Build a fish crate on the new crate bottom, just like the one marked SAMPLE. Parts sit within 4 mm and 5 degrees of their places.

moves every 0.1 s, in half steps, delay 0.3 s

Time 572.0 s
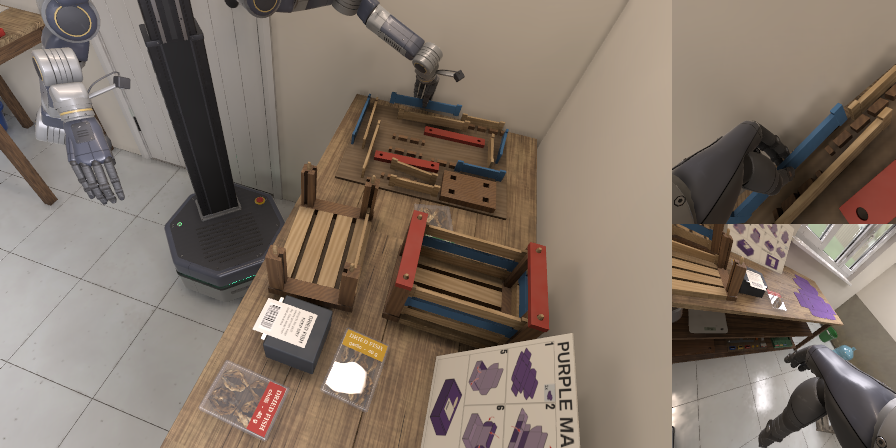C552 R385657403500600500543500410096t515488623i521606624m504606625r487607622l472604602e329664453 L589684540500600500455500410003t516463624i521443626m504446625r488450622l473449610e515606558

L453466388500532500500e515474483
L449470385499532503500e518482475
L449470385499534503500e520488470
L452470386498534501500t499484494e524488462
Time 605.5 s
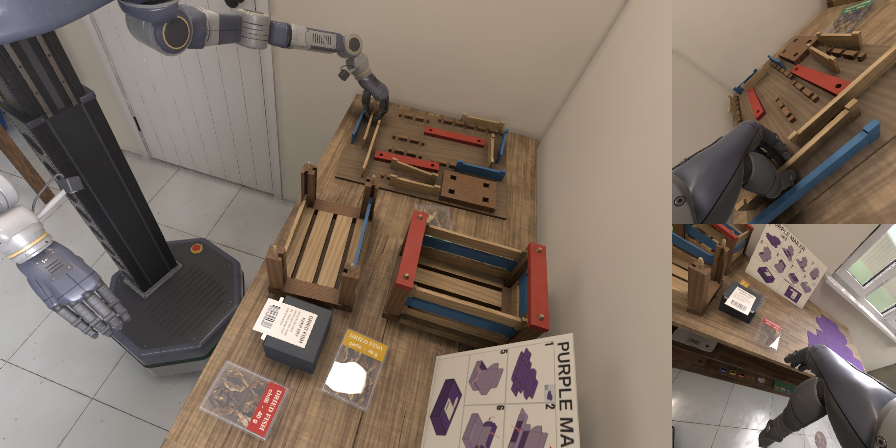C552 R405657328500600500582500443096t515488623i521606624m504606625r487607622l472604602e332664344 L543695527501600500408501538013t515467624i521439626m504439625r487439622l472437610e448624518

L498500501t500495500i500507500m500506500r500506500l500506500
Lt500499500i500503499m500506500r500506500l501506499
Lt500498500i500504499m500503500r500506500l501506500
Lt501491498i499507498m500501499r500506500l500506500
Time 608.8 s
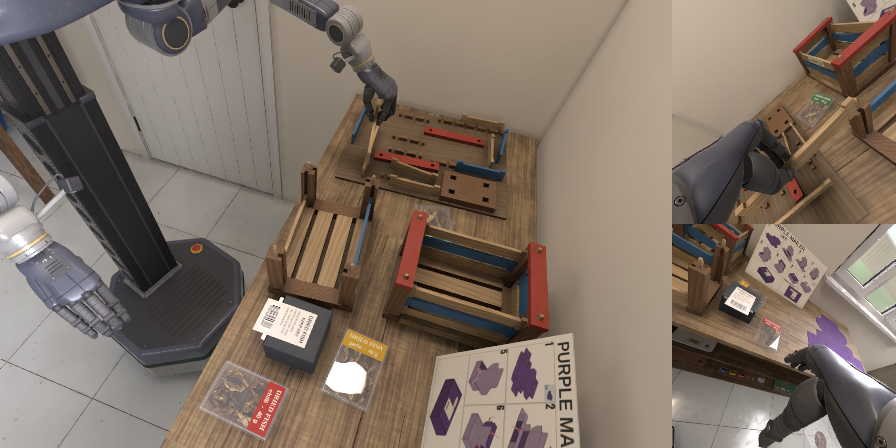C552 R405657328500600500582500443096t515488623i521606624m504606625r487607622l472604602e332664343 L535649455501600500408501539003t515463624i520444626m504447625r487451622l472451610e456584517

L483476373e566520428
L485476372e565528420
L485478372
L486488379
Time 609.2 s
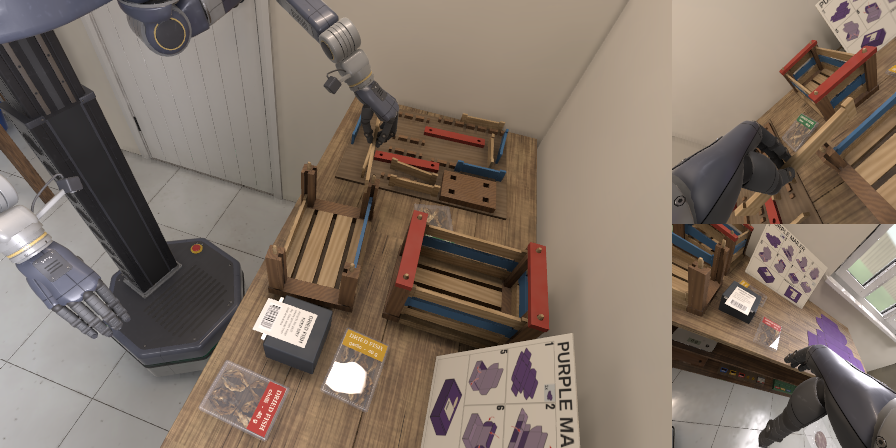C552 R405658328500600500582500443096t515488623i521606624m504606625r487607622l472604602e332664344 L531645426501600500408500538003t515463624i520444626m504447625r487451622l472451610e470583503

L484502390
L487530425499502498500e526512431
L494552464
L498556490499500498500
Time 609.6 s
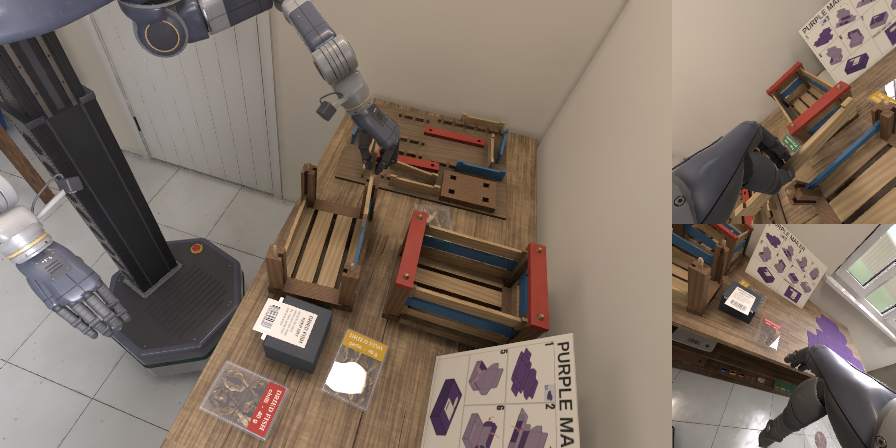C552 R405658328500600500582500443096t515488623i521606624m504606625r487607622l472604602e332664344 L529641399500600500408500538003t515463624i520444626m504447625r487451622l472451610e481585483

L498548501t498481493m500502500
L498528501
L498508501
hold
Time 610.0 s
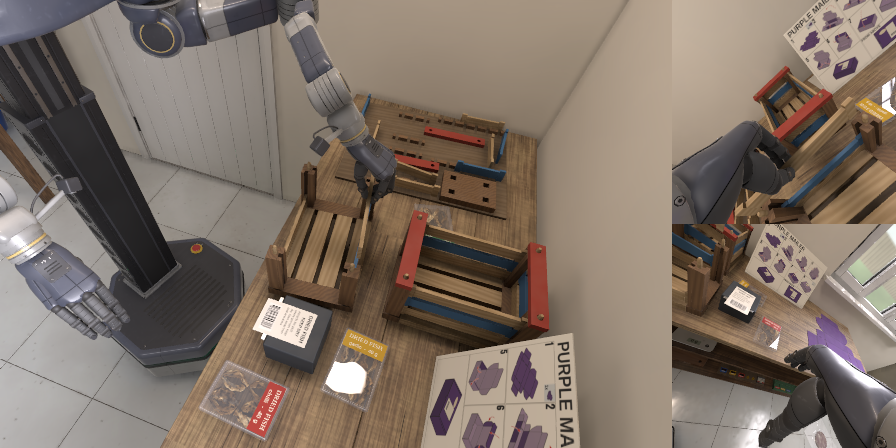C552 R405657328500600500582500443096t515488623i521606624m504606625r487607622l472604602e332664343 L528652391501600500408501539003t515463624i520444626m504447625r487451622l472451610e483591478

hold
hold
hold
hold
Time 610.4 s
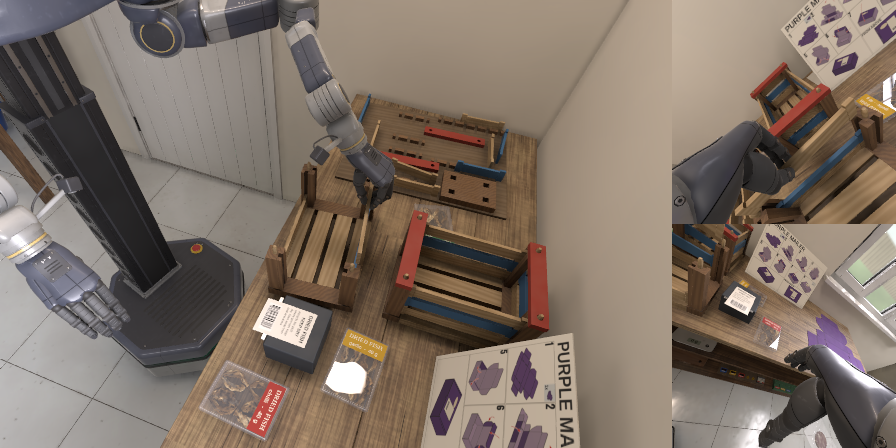C552 R405658328500600500582500443096t515488623i521606624m504606625r487607622l472604602e332664343 L528655391501600500408501539003t515463624i520444626m504447625r487451622l472451610e483592478

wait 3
L499514503498504501500
L501526502494508502500
L501522502496506501500
L499512503
L498508501e501498497
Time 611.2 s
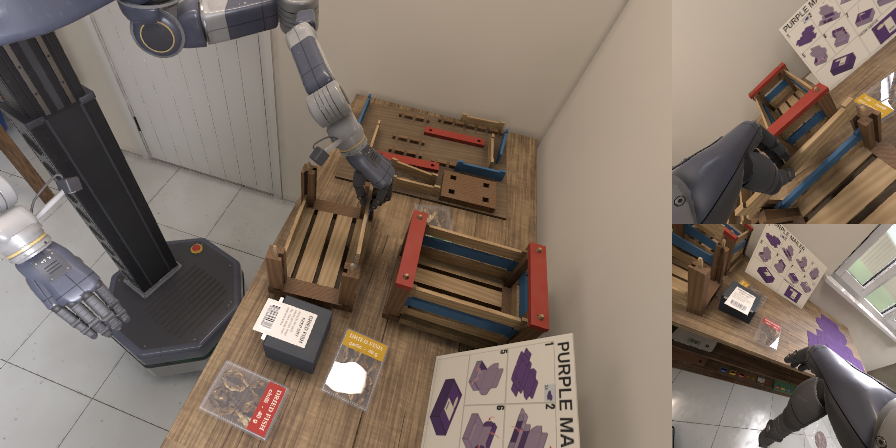C552 R405658328500600500582500443096t515488623i521606624m504606625r487607622l472604602e332664343 L528658391500600498409501542003t515463624i520444626m504447625r487451622l472451610e483594479

L498508501
L498508501
L496510501
hold
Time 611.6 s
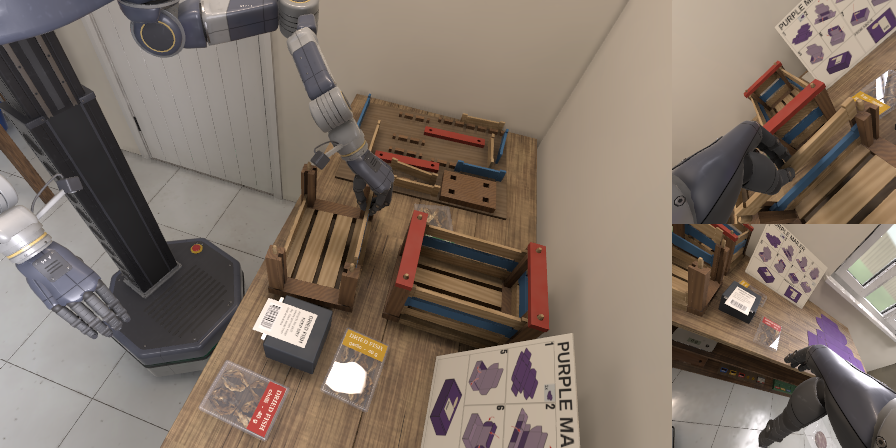C552 R405657328500600500582500443096t515488623i521606624m504606625r487607622l472604602e331664344 L528660391500600498409501542003t515463624i520444626m504447625r487451622l472451610e483595479

L498500501
hold
hold
hold
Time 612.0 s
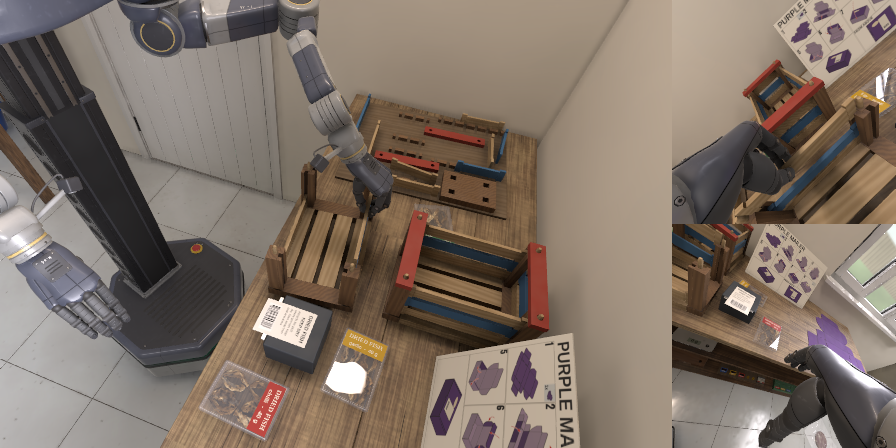C552 R405658328500600500582500443096t515488623i521606624m504606625r487607622l472604602e332664344 L528662391500600498409501542003t515463624i520444626m504447625r487451622l472451610e483596479

L498520501t497481493
L498538501
L498540501
L498532501
L498518501
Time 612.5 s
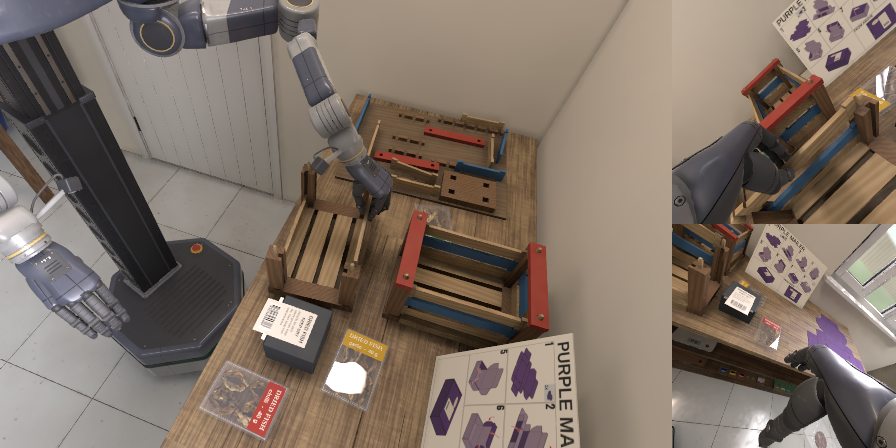C552 R405658328500600500582500443096t515488623i521606624m504606625r487607622l472604602e332664344 L528666391500600498409501542003t514463624i520444626m504447625r487451622l472451610e483599479

hold
hold
hold
Lt498486495i500510497r501503499
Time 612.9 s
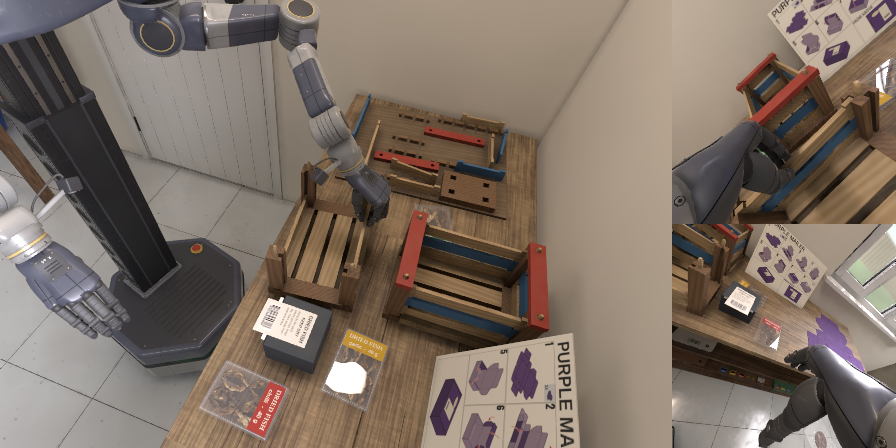C552 R405657328500600500582500443096t515488623i521606624m504606625r487607622l472604602e331664344 L528670391500600498409501542003t514463625i520444626m504447626r487451622l472451610e483601478

Lt499495499i500503499m500501500r500501500
Lt500501500i500499500m500499500r500499500l500499500
Lt500502500i500498500m500498500r500498500l500497500
Lt500503500i500497500m500496500r500496500l500496500
Lt500504500i500496500m500495500r500495500l500495500
Lt500505500i500494499m500493500r501491500l500487500
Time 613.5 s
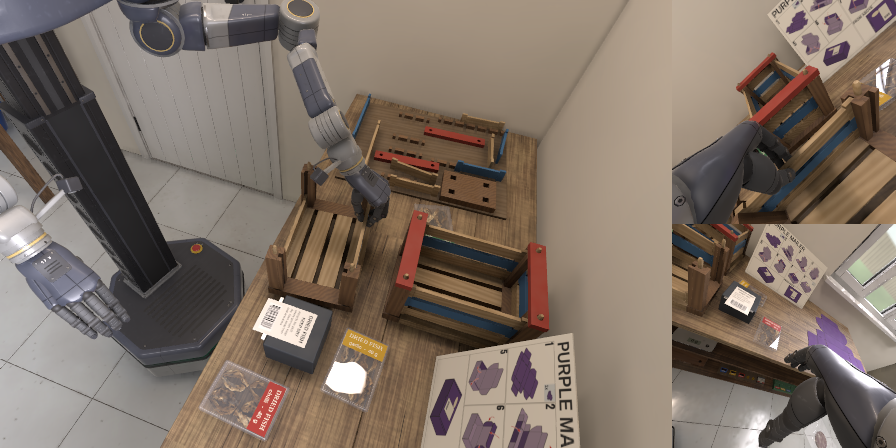C552 R405658328500600500582500443096t515488623i521606624m504606625r487607622l472604602e332664344 L528671391500600498409501542007t515466625i520443627m504446626r487450622l472450609e483602478

Lt500501500i500496499r501493499
Li500498499r501493499l500492500
hold
Li501501500
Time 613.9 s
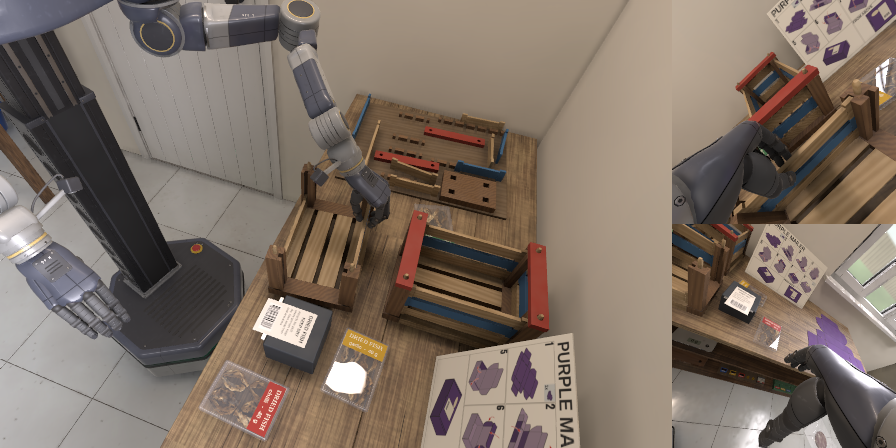C552 R405657328500600500582500443096t515488623i521606624m504606625r487607622l472604602e331664344 L528671391500600498409501542017t514470625i520438626m504439626r487442622l472438610e483602478

hold
hold
L498470501e501478502
L498440505e501462508
L497422520e493456525
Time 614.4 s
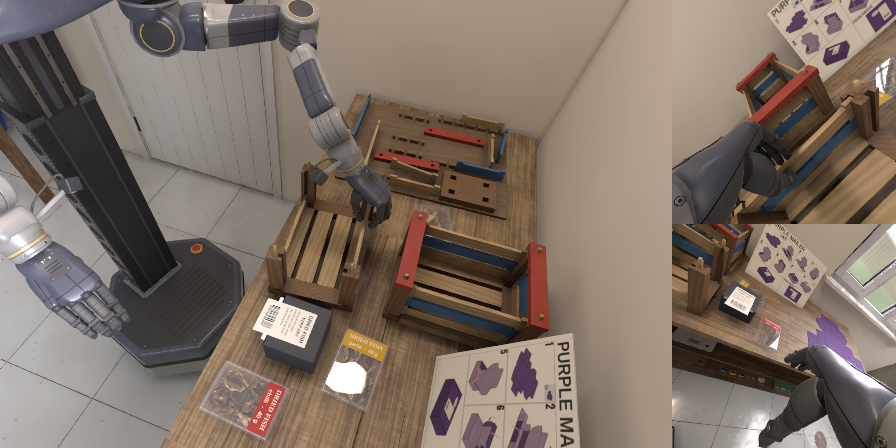C552 R405658328500600500582500443096t515488623i521606624m504606625r487607622l472604602e332664344 L528671391500600498409501542016t515468625i521438625m504438626r488438621l472436610e483602478

L500424543e485458543
L501448577e472470570
L503476609e458482588
L503492626e446496597
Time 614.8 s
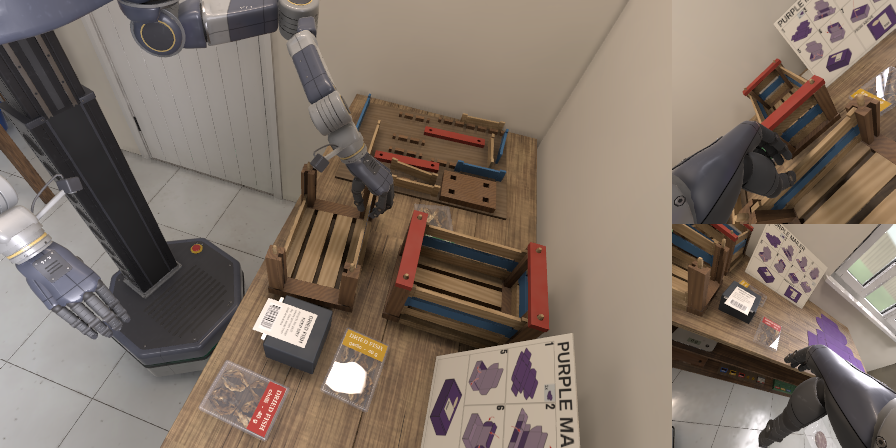C552 R405658328500600500582500443096t515488623i521606624m504606625r487607622l472604602e331664345 L528658394501600498409502542016t515468625i521438625m504438626r488438621l472436610e482592484

L504498628i500499500r500499500l501499500e439500594
L504500628e433498585
L503502626
L503500626
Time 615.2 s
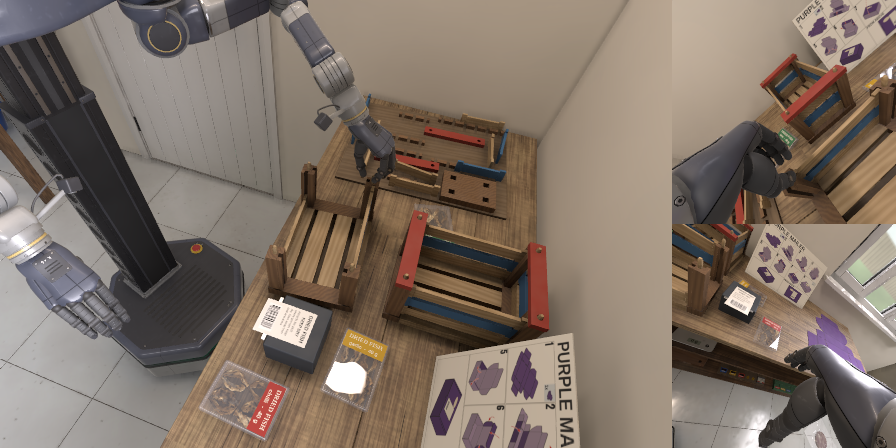C552 R405657328500600500582500443096t515488623i521606624m504606625r487607622l472604602e332664344 L529653418501600498409501542016t515468625i521438625m504438626r488438621l472436610e470590504

L503498626503500501500t500501500m500499500e429510559
L502500628e430510550
L501500627e431512543
L503498626e438518534
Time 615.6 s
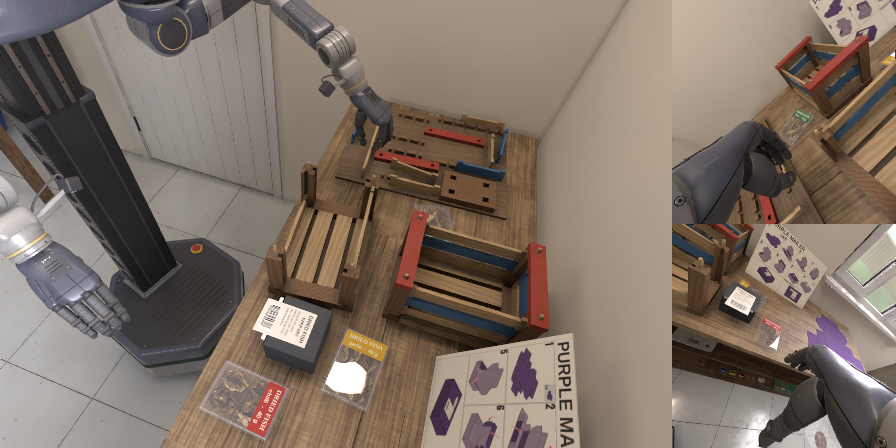C552 R405657328500600500582500443096t515488623i521606624m504606625r487607622l472604602e332664344 L530653446501600498409501542016t515468625i521437625m504438626r488437621l473435609e454592520

L503498626r500499500l500499500e446524526
L503500626e454526521
L504500628502500499500e465522514
L503500626
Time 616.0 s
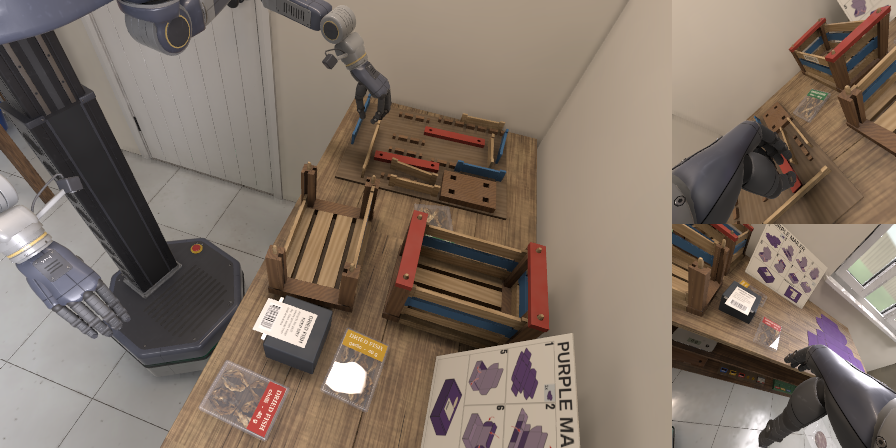C552 R405657328500600500582500443096t515488623i521606624m504606625r487607622l472604602e332664343 L531653474500600499409501542017t514469625i521437625m504437626r488437621l473435609e440596528

L503500626t501501500i500499500
L501508620
L502520611e503522497
L501540588e509520494
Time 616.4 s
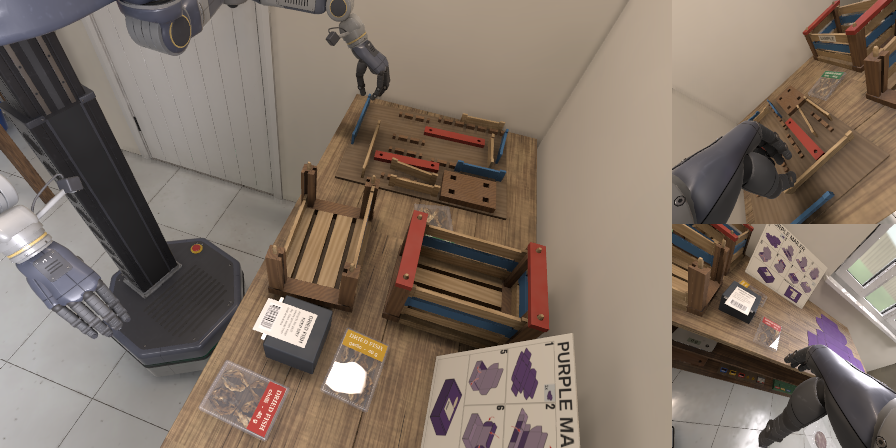C552 R405657328500600500582500443096t515488623i521606624m504606625r487607622l472604602e332664343 L533653502500600499409501542017t514469625i521437625m504437626r488436621l473434610e433602530

L501560560503500501500
L499570535
L500568515
L499566503
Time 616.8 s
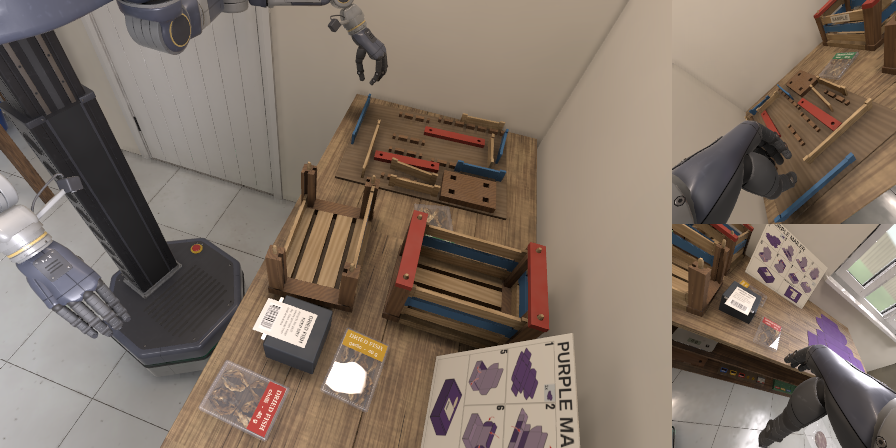C552 R405657328500600500582500443096t515488623i521606624m504606625r487607622l472604602e332664344 L534660524500600499409501542019t515470625i521436625m504437626r488436621l473434610e435608529

L497562499
L496558501e507526491
L498550501
L497528499
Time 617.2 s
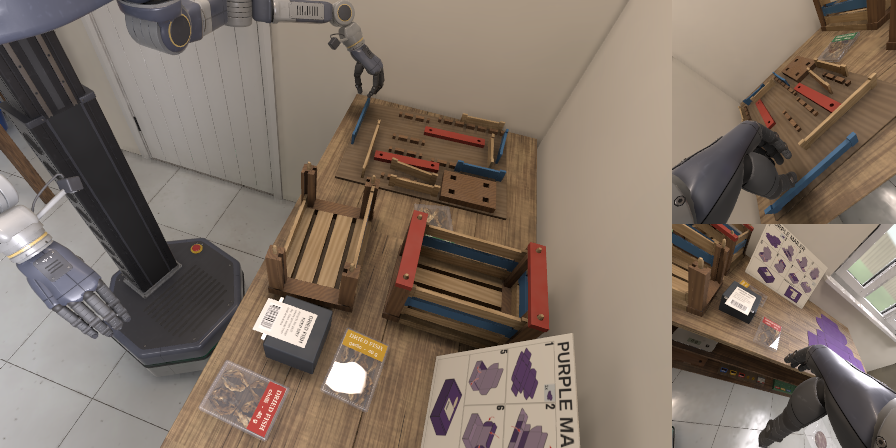C552 R405658328500600500582500443096t515488623i521606624m504606625r487607622l472604602e332664344 L534676527500600499409500542019t515470625i521436625m504437626r488436621l473434610e437617526

hold
hold
hold
hold
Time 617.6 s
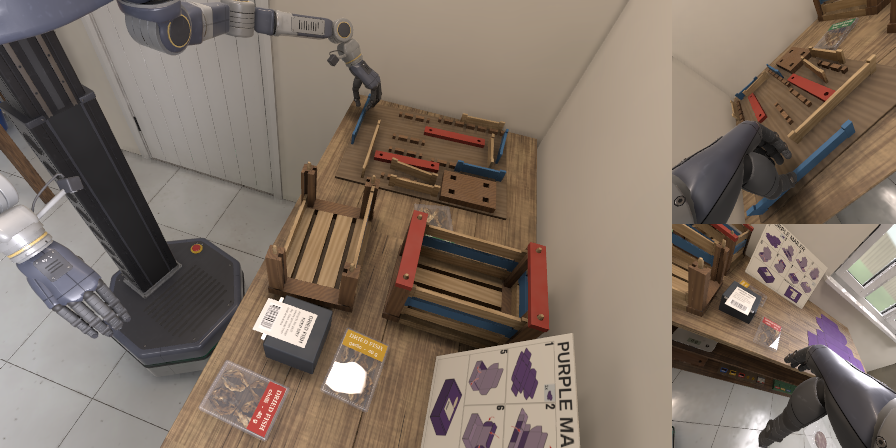C552 R405657328500600500582500443096t515488623i521606624m504606625r487607622l472604602e332664344 L534685528500600500409500542019t515470625i521436625m504437626r488436621l473434610e438620525

hold
hold
hold
L497496497
hold
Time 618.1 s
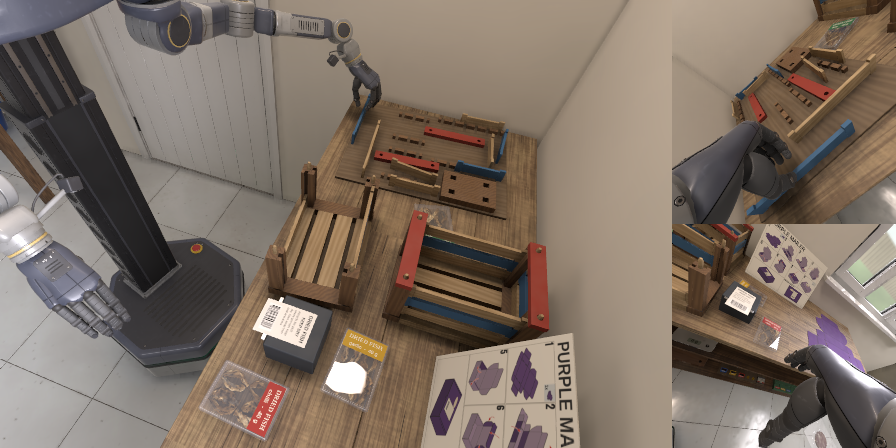C552 R405657328500600500582500443096t515488623i521606624m504606625r487607622l472604602e332664344 L534685528500600500409500542019t515470625i521436625m504437626r488436621l473434610e438620525

hold
hold
L497520499
L499542498499500498500
L499550498
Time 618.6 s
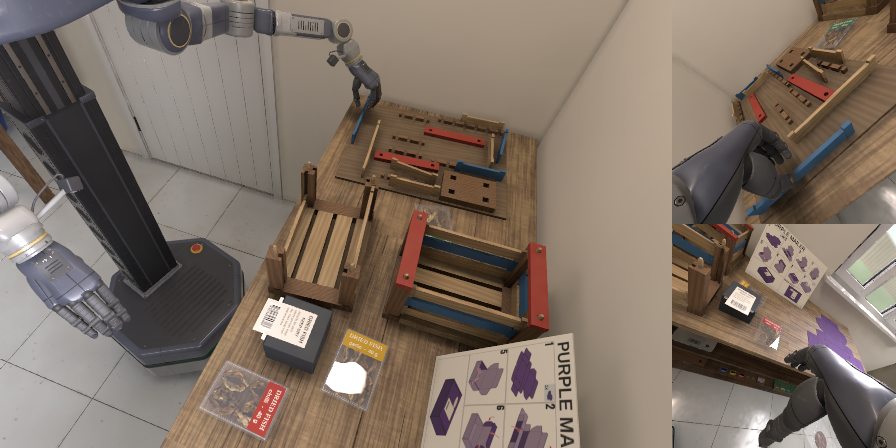C552 R405657328500600500582500443096t515488623i521606624m504606625r487607622l472604602e332664344 L534685527500600500409500542019t515470625i521436625m504437626r488436621l473434610e437620525

L497542499
L497524499
hold
hold
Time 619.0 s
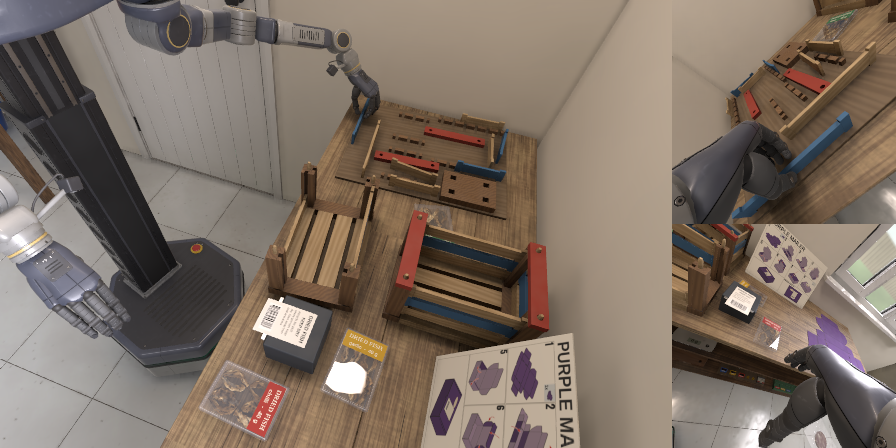C552 R405657328500600500582500443096t515488623i521606624m504606625r487607622l472604602e332664344 L534695527500600499409501542019t515470625i521436625m504437626r488436621l473434610e439626522

Lt500494500i500505500m500505500r500504500l500505500
L498500501t500493500m500506500
Li500506500m500506500r500504500l500506500
Lt500493500i500506500m500506500r500505500l500506500
Lt500494500i500506500m500506500l500506500
